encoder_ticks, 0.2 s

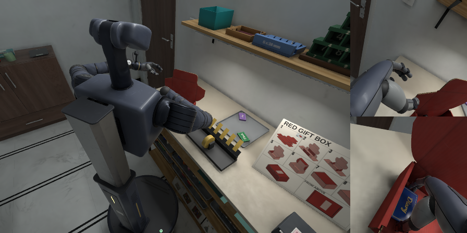R joints 50 10 -73 92 15 -88 74, 535 37 18, 0 0 -100, 100 -5 0, 84, tips 15 -3 124, 24 97 125, 7 96 125, -10 43 56, -22 42 51. L joints 65 60 -73 93 115 -21 33, 629 185 222, 8 -89 -44, -100 -8 0, 49, tips 15 -14 124, 24 -79 125, 6 -79 125, -10 -40 66, -22 -39 59. Torso joints 710. Base. Camera -355 -392 807, 68 30 -67, 42 -91 2
2615,2165,1216,3098,2216,1052,2891,84,15,-3,124,24,97,125,7,96,125,-10,43,56,-22,42,51,2788,2733,1223,3110,3354,1805,2429,49,15,-14,124,24,-79,125,6,-79,125,-10,-40,66,-22,-39,59,710,0,0,2048

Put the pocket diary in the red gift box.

2615,2165,1216,3098,2216,1051,2891,90,15,-4,125,24,99,126,7,100,125,-10,43,56,-22,42,51,2788,2733,1223,3110,3354,1805,2429,49,15,-14,124,24,-79,125,6,-79,125,-10,-40,66,-21,-39,59,710,0,0,2048
